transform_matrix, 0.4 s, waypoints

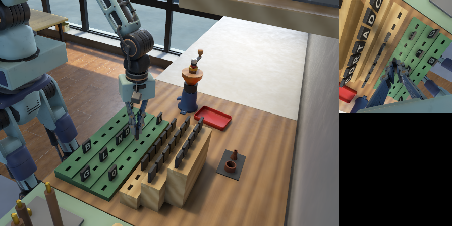R 519 -17 151, -1 0 -100, -71 -70 0, 8. Base. Camera 868 -623 714, -30 76 -58, 91 42 7
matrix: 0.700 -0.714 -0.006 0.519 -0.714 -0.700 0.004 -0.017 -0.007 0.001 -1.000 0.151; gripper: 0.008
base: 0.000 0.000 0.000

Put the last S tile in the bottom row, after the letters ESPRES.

matrix: 0.997 0.080 -0.006 0.545 0.080 -0.997 0.002 -0.055 -0.005 -0.002 -1.000 0.156; gripper: 0.000
